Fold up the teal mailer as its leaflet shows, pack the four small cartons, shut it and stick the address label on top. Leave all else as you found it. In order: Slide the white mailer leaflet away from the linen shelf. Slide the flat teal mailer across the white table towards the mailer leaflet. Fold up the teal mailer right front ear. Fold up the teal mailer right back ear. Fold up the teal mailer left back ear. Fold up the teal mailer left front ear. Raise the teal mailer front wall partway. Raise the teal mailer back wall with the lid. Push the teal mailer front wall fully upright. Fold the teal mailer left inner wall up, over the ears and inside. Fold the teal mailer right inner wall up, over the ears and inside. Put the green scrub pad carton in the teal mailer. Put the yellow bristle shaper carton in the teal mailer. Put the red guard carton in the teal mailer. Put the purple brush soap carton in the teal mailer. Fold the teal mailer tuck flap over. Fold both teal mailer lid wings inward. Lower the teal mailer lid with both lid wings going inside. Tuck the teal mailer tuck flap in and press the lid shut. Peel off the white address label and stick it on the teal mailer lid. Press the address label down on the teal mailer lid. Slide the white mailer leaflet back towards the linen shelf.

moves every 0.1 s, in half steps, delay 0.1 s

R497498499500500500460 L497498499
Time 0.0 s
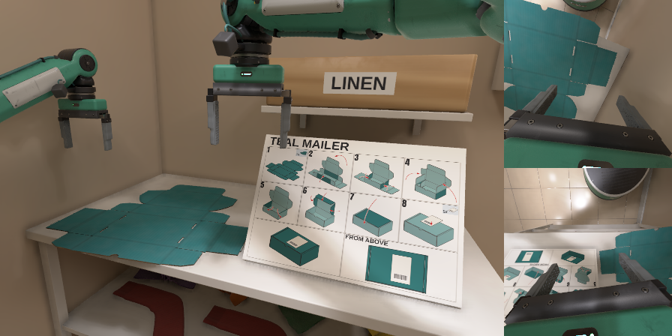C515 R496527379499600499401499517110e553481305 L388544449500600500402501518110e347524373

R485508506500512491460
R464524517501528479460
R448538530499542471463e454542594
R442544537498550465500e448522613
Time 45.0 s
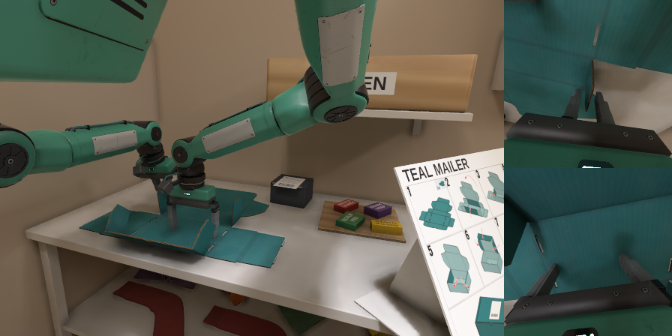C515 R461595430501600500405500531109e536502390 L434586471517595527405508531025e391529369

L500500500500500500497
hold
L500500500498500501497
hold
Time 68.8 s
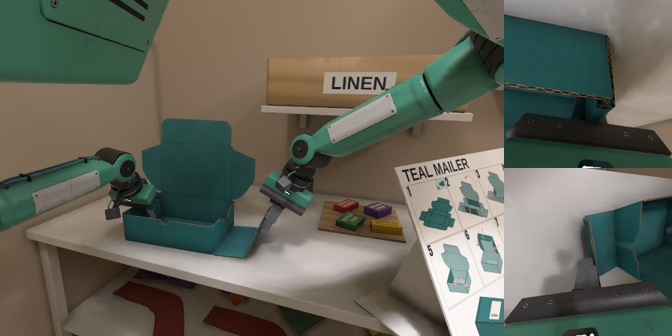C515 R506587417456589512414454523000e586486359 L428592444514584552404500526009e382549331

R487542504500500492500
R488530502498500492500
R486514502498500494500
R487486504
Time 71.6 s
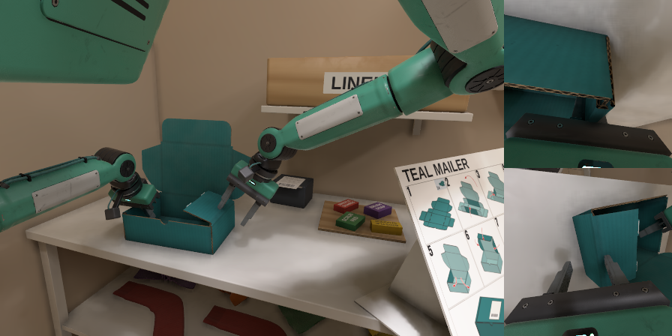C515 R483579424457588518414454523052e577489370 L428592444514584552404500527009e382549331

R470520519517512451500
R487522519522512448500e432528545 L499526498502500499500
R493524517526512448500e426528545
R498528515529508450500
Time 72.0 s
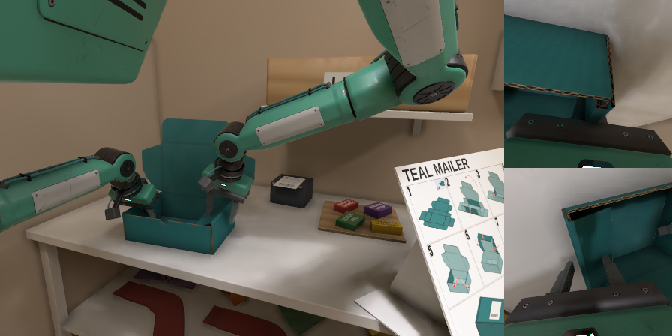C515 R478584428492594534405482525052e563494380 L428592444514584552404500527009e382549331

R506534513529504452479
R514532506523502460500
R519526501516502468460
R515516500507500483467
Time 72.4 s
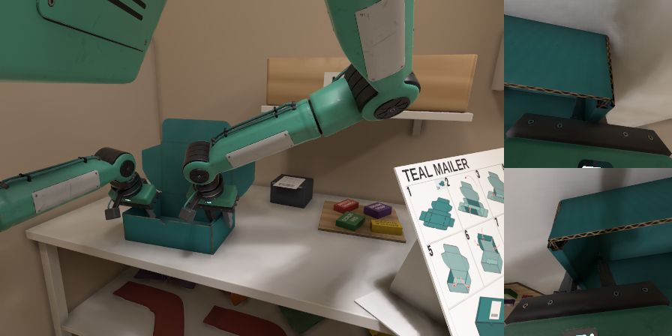C515 R481589429518585550404505526023e552501383 L428592444514584552404500527009e382548331

hold
R504510499501502502500
R500506500502502508500
R502504499502504506500
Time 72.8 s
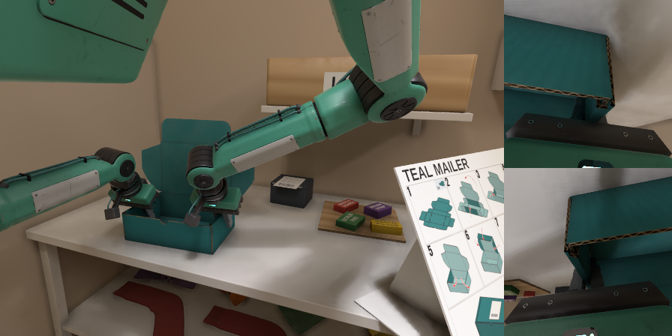C515 R482588429515584553403501525008e555501381 L428592444514584552404500527009e382549331

R502504499501502502500
hold
hold
R500514500500500500507e496502501 L499526498502500499507
R500524500e492506502
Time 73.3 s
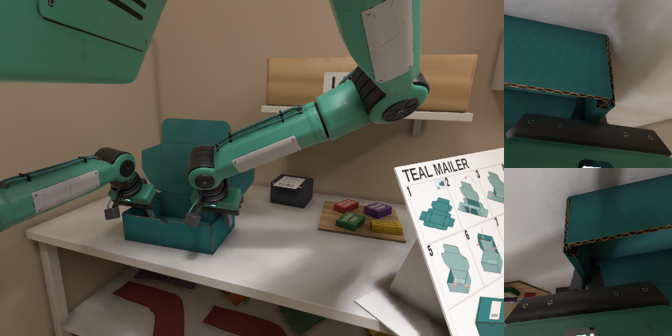C515 R482588429515584553403500526008e555501381 L428592444514584552404500527009e382549331

R500534500498500501507e489512499
R499540498498500501507e490518495
R500540500e489518493 L499526498502500499507
R500536500e490516495
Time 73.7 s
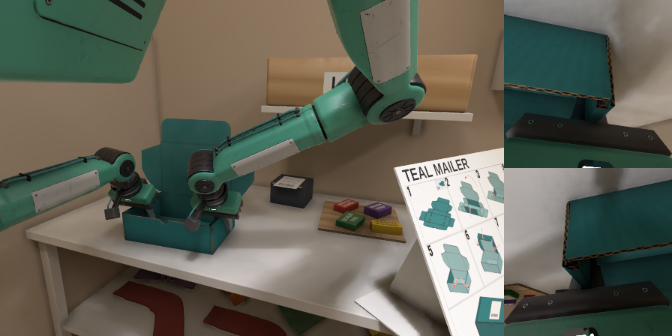C515 R482592429515584553403501526010e554502381 L428592444514584552404500527009e382548332

R500534500
hold
hold
hold
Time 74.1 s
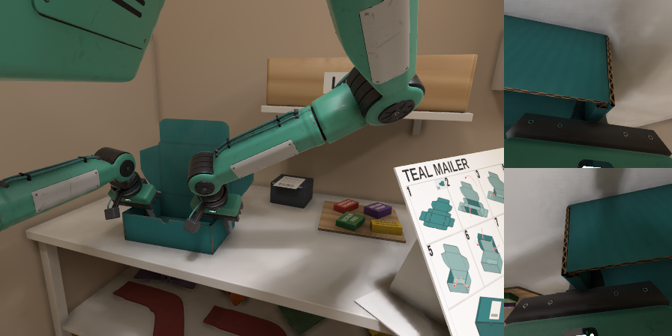C515 R482593429515585551403501526009e554502381 L428592444514584552404500527009e382548332

R501530502504500501500
R501522502504500501524 L499520498502500499525
R500502500 L499498498
R498474494 L498470494
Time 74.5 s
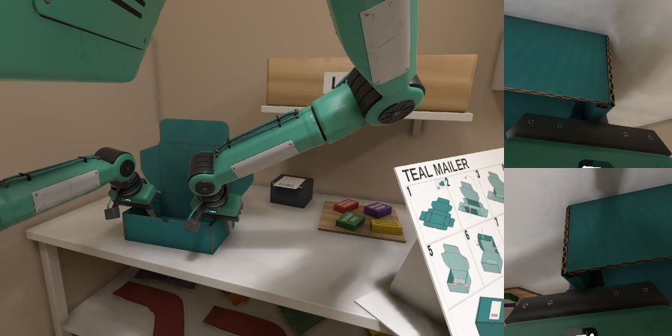C515 R482593429514585551403500526024e554502381 L428592444514585551404500527032e382549332

R497438484502500501500e521474502 L493436485501500498500
R494414466495500506500e532458503 L485414471495500497500
R494408452489500512500e541454498 L479412456487500498500
R502424451487500512500e543460491 L470424457478500496500
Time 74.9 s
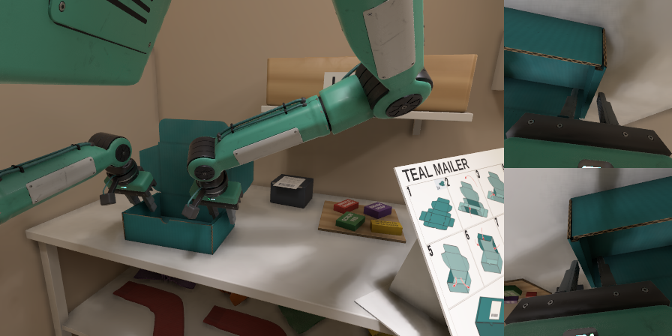C515 R481580425511587549403498526033e561495381 L426579440515586548404502527034e380549330

R520450469490502507500 L453444474470500497500
R543474485492504502540 L436460494461502497497
R579488493493506498500 L417476508457504496500
R608490493493508496500e570458454 L407480515458506494500
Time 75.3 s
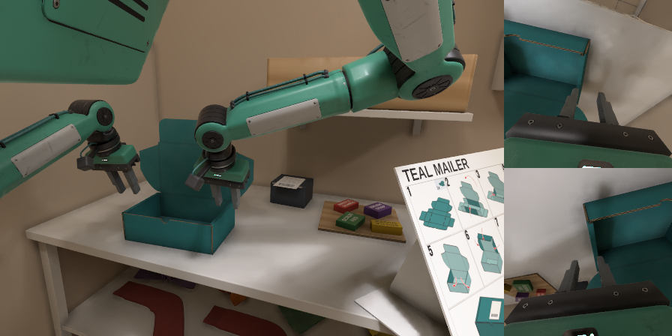C515 R488570419508590542404496528048e571489376 L416568436518595527404511527034e375546340

R623494492494512493500e572456447 L413486516465504494500
R625500494496514495500e564462443 L433492512472504496500
R626512496499520496500e559472439 L462498505485502498500
R625524500499524498500e547480442 L487500500496500499497
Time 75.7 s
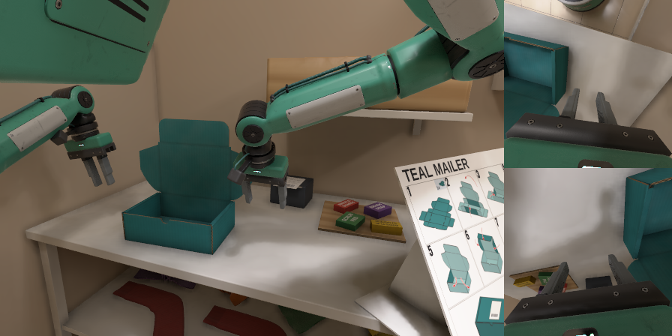C515 R514570418515591538407500537073e586480363 L400566439522597503406521526031e370541351

R620536504500526500500e536486452 L499500498
R616542511500526500500 L499500498500500500497
R613546523502526499500
R606546535502524499500 L498500499500500500497
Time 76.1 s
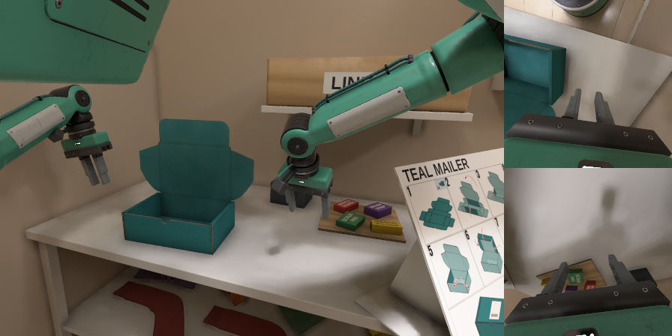C515 R540578420522591534416500554073e592478354 L399565439522597503406521526025e370540351

R592546548500516500500
R575540555e485508521 L499500498500500500497
R549530552
R529518539 L498500499500500500497
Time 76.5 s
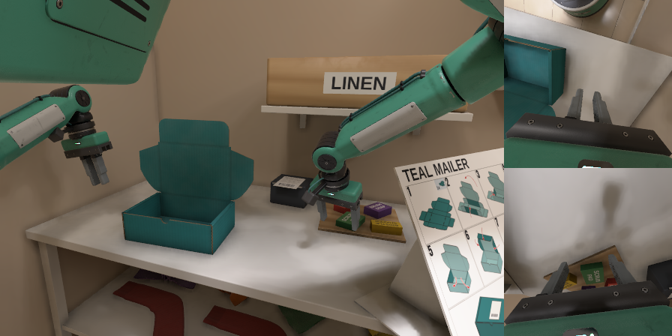C515 R558587431525592532421500562073e591480356 L399566439522597503406521526019e370540351

R511508517
L497498497502500499497
hold
L499500498500500500497
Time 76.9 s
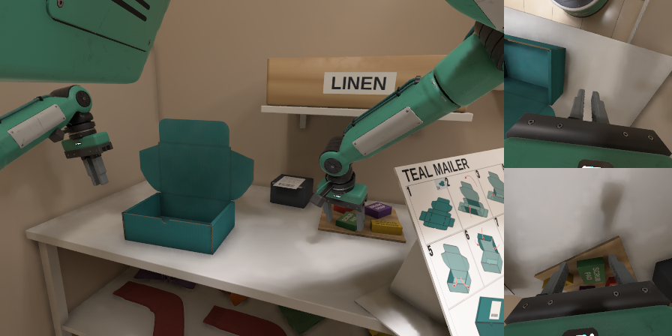C515 R561589435525591532421500562073e590481357 L399566439522597503406521526013e369540350

hold
L499498498500500500497
hold
L497498497500500500497
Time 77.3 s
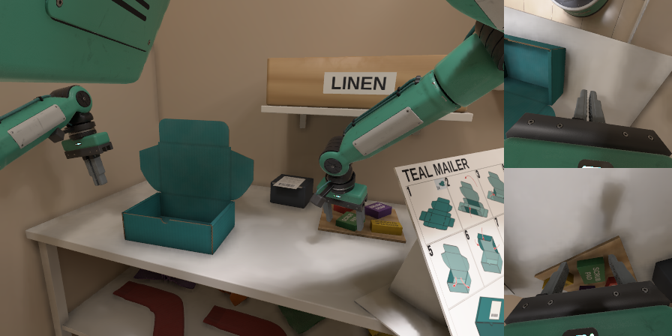C515 R561589435525591532421500562073e590481357 L399566440522597503406521526005e370540350

L498500499
hold
R497496497
hold
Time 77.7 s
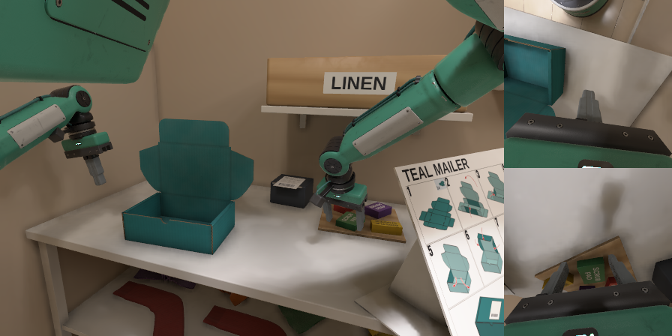C515 R561589435525591532421500562073e590481357 L399566440522597503406521526000e370540351

R499496496
hold
hold
R508500512500500500497
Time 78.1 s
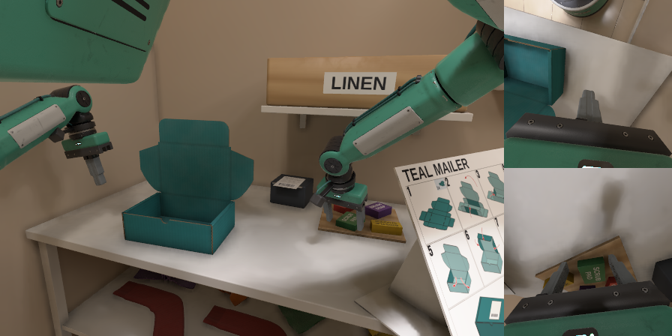C515 R561589434525591532421500562073e590480357 L399566440522597503406521526000e370540351

R519502530500500500497
R529504541
R531508541
R527508534
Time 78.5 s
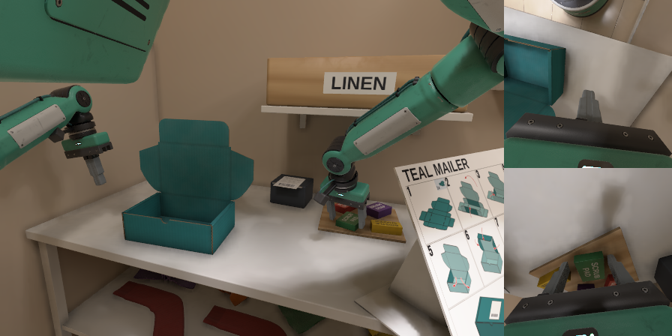C515 R565590441525591532421500562070e588482360 L399566440522597503406521526000e370540351

R520506523500498500497
R510502512
R501498502502500499497
hold
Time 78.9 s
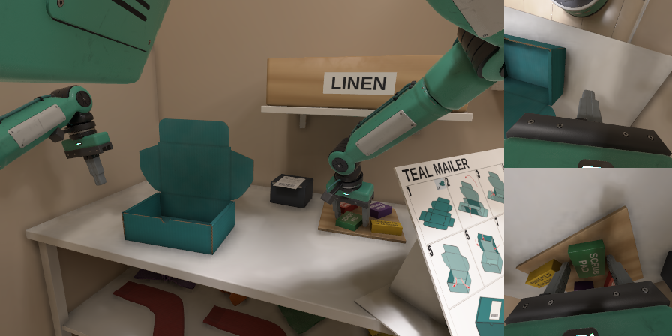C515 R569592446524592532421500561064e586483361 L399566440522597503406521526000e370540351

R497498497500500500497
hold
R498498499500500500497
hold
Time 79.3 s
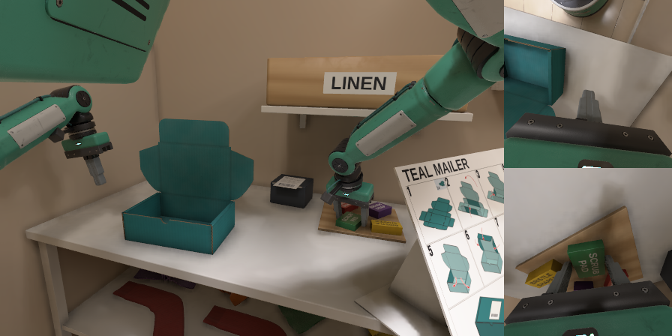C515 R569592446524591532421500561058e586483361 L399566440522597503406521526000e370540351

R499496498499500498497
hold
R498498499500500500497
hold
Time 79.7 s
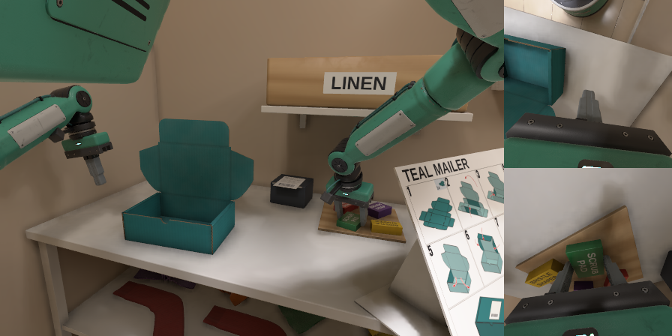C515 R569592446525591532421500561054e586483362 L399566440522597503406521526000e370540351

R496496495
R489486483
R478474467e514484490
R458468444e521480479
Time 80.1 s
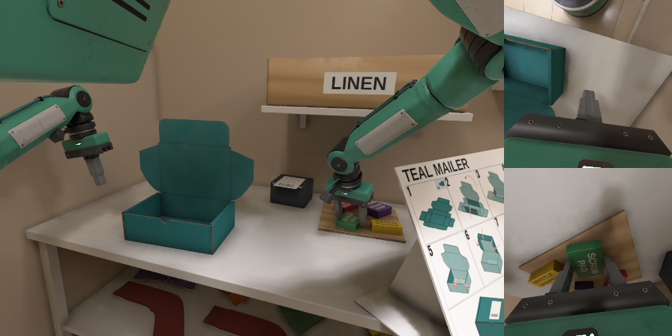C515 R567590443525592532421500561054e588481360 L399566440522597503406521526000e370540351

R441468422e524482470
R426468412502498499500e519488473
R415466419500492500500e511494482
R403458439500478500500e506496492
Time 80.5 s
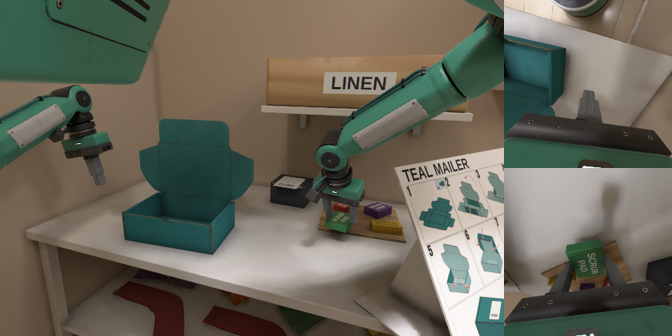C515 R552583426524591533419500559054e593478354 L399566439522597503406521526000e370540351

R392450459500466500500e500492506
R385446472500464500500
R382452481500468500500
R376458489500472500500
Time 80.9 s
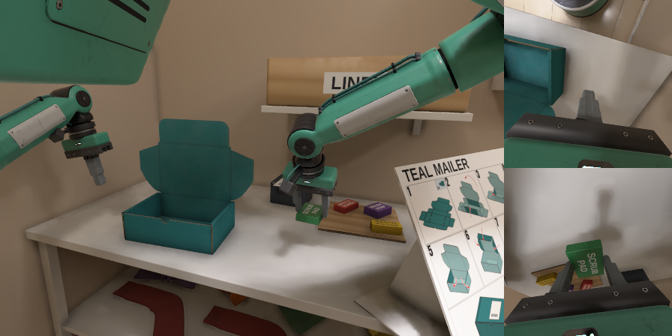C515 R529573419515591538407500538054e591477357 L399566440522597503406521526000e370540351

R374466498500476500500e452516564
R374478513500486500500e436524578
R376490525500494500500e421530584
R376496531e410534583
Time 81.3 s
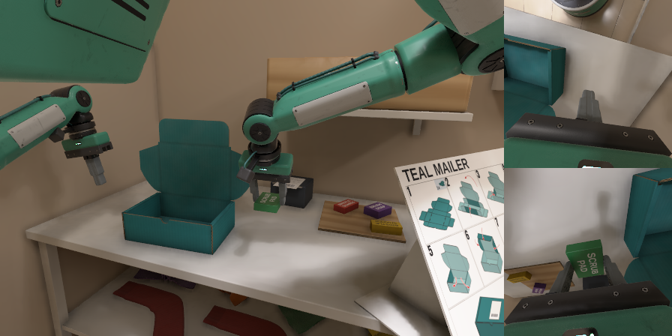C515 R503568421511591540404500527054e578483372 L399566440522597503406521526000e370540351

R376498533e402534577
R377498535e398532570
R375498535e392528564
R375500537e388526557
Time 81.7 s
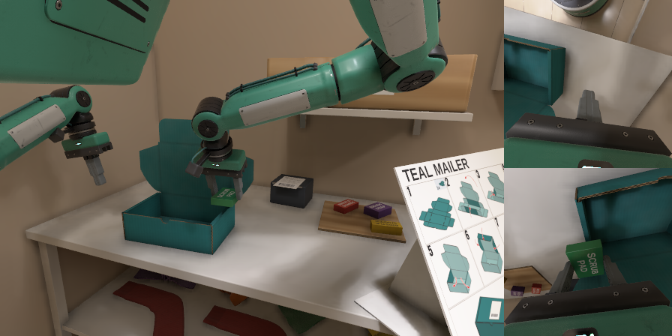C515 R477568429511591540404500527054e557489387 L399566440522597503406521526000e370540351

R378500539e387522548
R380500538e385518543
R386500538e389514533
R407502532e406510522
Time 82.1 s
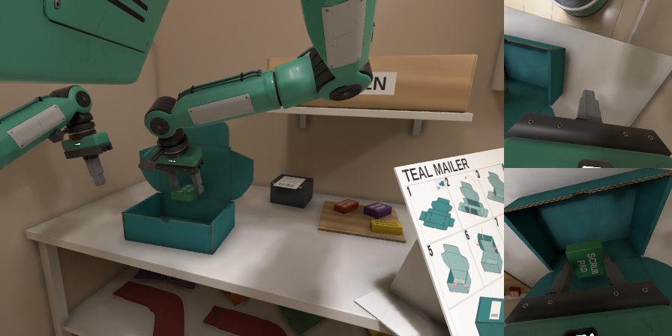C515 R451569438511591540404500527054e533493396 L399566440522597503406521526000e370541351

R430502525499500502500
R457514517
R478526511
R495520504
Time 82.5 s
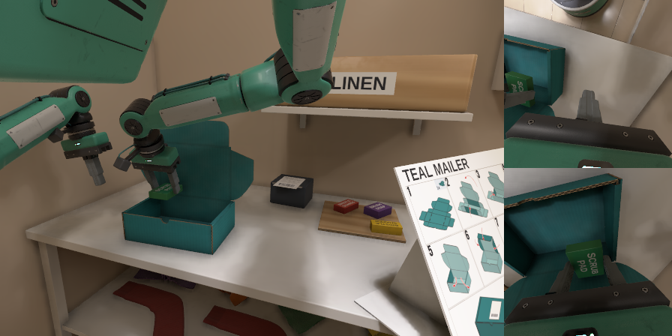C515 R440572442511592539404500527054e521496397 L399566440522597503406521526000e370540350

R501506502502498499500
hold
hold
hold
hold
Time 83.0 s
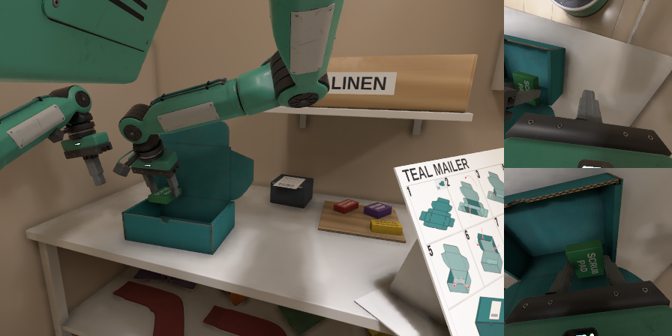C515 R440573443511591540403500526054e521496397 L399566440522597503406521526000e370540350

R503498497
R504498499
hold
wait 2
R501518498
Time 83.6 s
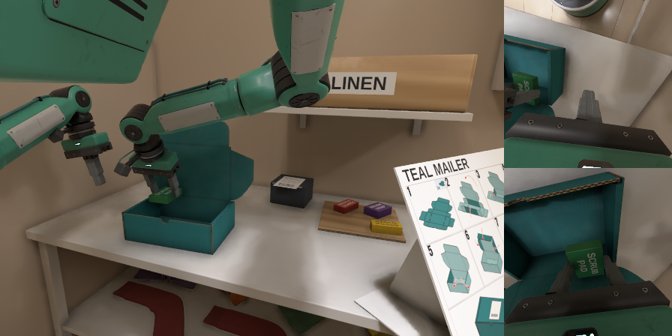C515 R440573443511591540403500526054e521496397 L399566440522597503406521526000e370540350

R501540496
R501556496e483524491
R499558498e481522491
R501552498
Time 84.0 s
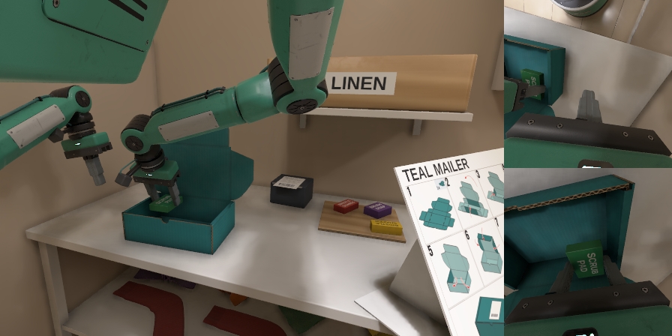C515 R440582443511591539404500526054e518501395 L399566440522597503406521526000e370541351

R503544497
R501536498
R501532496500500500507
R499516498
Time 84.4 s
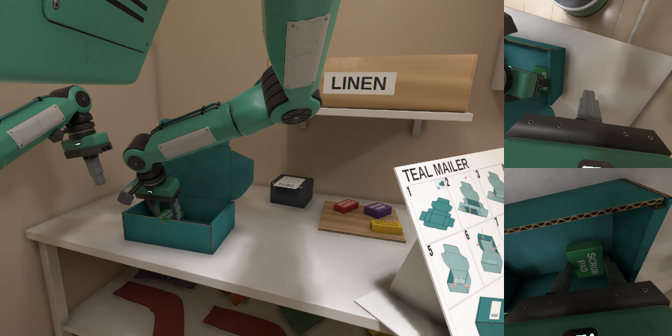C515 R440592442511591539404500526055e516505393 L399566440522597503406521526000e370541351

hold
hold
R501494498
R501470498
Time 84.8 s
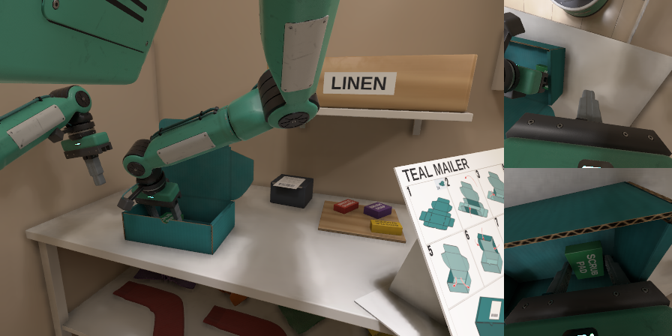C515 R440593442511591539404500526061e515505392 L399566440522597503406521526000e370541351

R503440497e517470516
R511410488e535456521
R520400475e547454517
R535422469
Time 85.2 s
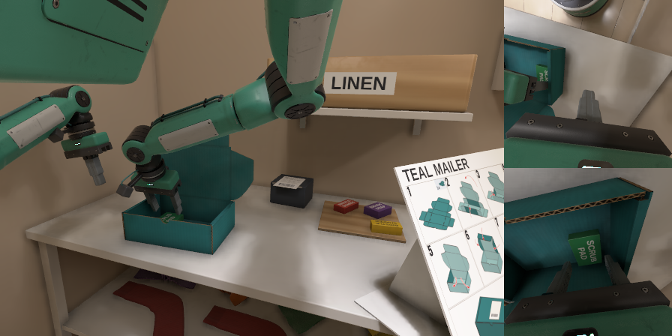C515 R442580441511591540403500526061e523498396 L399566440522597503406521526000e370540351

R549452469500500500532
R578476466
R604486463498500501500e601482476
R621492459e613478466
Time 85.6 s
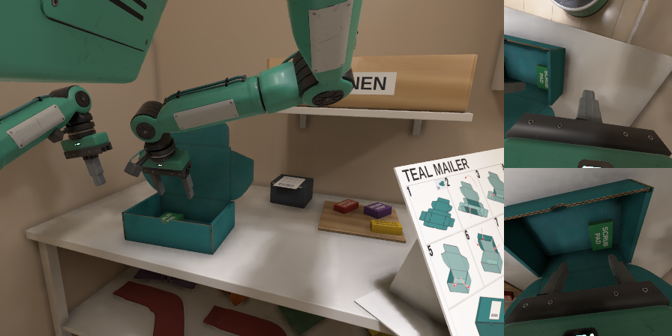C515 R454570434511591539403500526093e540494393 L399566440522597503406521526000e370540350

R631492457498500501500e618472456
R629494457496500499500e614472447
R628494460e611468440
R630496459e607468431
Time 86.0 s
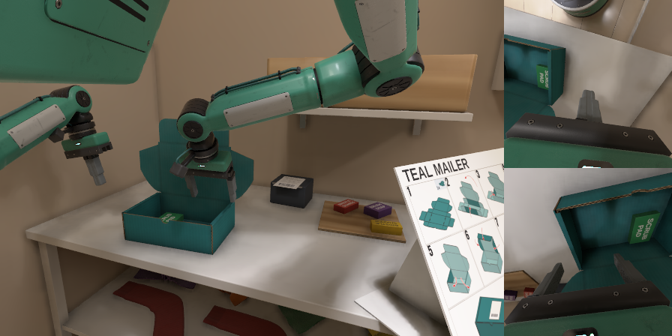C515 R482569426510592537403500526093e565487382 L399566440522597503406521526000e370540351

R628496462498500501500e600464424
R631500463e596458417
R630502467500498500500e585458414
R630508480e571462416
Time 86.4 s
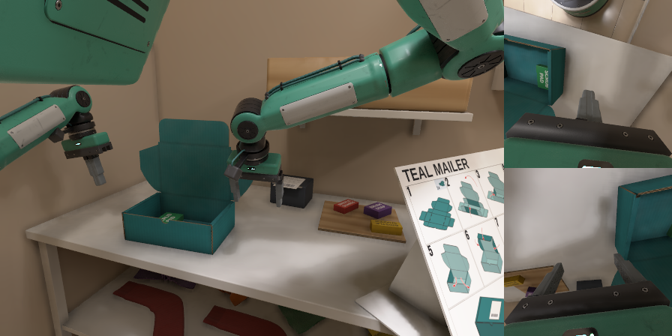C515 R509569418509593536403500526093e586479364 L399566440522597503406521526000e370540351

R632516494499498498500e560464422
R631524505499498498500e546468432
R627528514e533476444
R626530525500498500500e523478460
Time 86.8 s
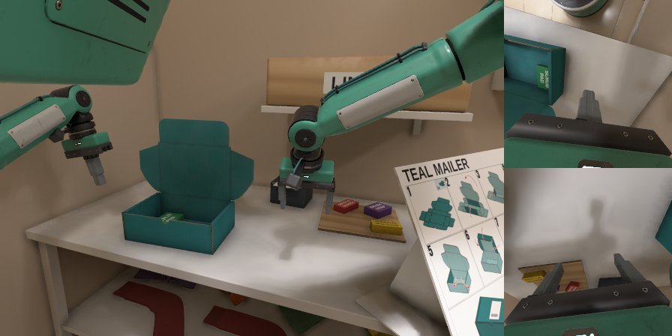C515 R538574418509593536403500524093e597472349 L399566440522597503406521526000e370540351

R620532531e513486475
R618534540500498500500e505494490
R613534543e497502505
R614528533e500498500
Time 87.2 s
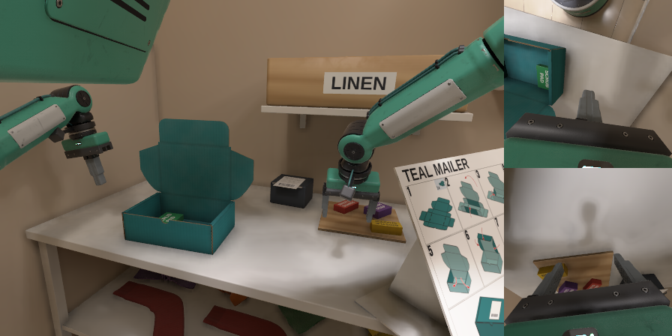C515 R564581425508593536403499522093e599470345 L399566440522597503406521526000e370540351

R612524512501500498500e503494495
R595514497
R566506491
R531500493
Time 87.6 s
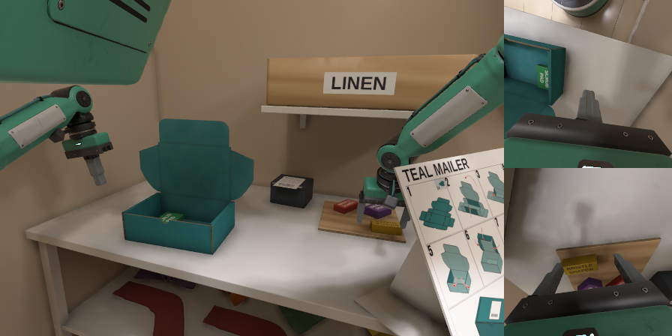C515 R585586428508593537403500522093e600469343 L400566440522597503406521526000e370540351

hold
R498498499
hold
hold
